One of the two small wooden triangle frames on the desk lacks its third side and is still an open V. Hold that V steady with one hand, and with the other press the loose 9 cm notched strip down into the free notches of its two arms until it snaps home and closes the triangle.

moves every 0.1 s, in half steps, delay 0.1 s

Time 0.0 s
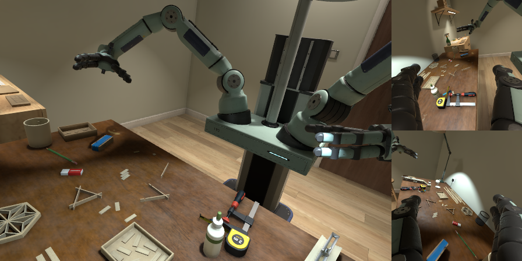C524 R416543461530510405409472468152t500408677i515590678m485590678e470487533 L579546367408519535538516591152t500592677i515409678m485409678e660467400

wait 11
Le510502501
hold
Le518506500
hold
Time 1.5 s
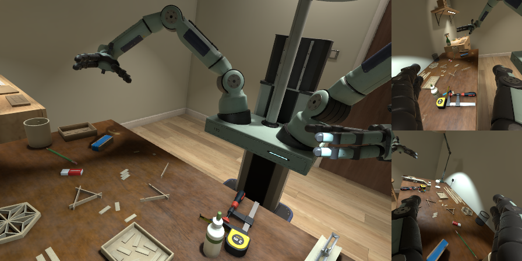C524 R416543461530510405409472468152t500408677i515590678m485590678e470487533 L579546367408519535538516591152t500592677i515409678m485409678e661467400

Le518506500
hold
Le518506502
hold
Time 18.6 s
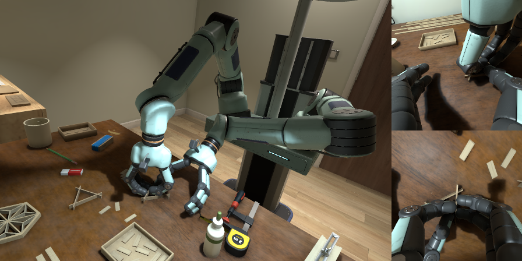C524 R477615383497600500401497516000t500488658i515508660m485509660e520496444 L497610378448557436425506566120t500572676i515429678m485429678e592540363

R498502498
R498502500
hold
R498502500
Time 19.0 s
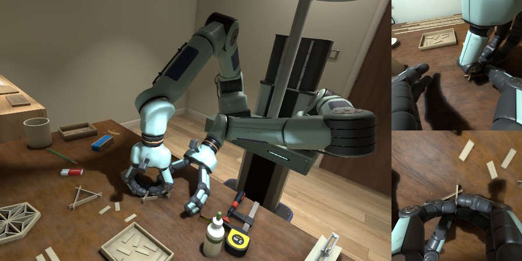C524 R477615383497600500401497516000t500488658i515508660m485508660e519496444 L497610378448557436425506566120t500572677i515429678m485429678e592540363

R496502500
hold
R496502500
hold
R498502500
R500502500 Lt500499500
hold
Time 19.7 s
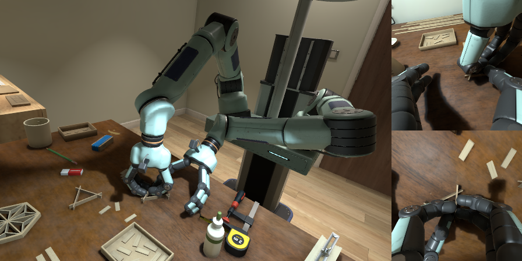C524 R476615383497600500401497516000t500488658i515508660m485508660e519496444 L497610378448557436425506566120t500572677i515429678m485429678e592540363

hold
R500502500502498498500
R500502500501498494500
R498502502499500494500
R498502502
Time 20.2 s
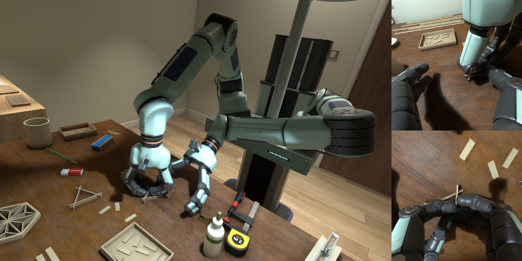C524 R477615383498600501401498515000t500488658i515508660m485508660e518497444 L497610378448557436425506566120t500572677i515429678m485429678e592540363

R500502502500500498500
R500502502
hold
R500502504
